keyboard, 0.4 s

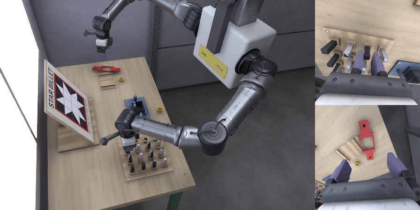R -237 895 1179, 0 100 0, 11 0 99, 94. L -65 960 611, 0 100 0, -28 0 96, 23. Camera 1034, 5 75 66, 100 -7 0

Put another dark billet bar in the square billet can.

L> d1 f1 x15
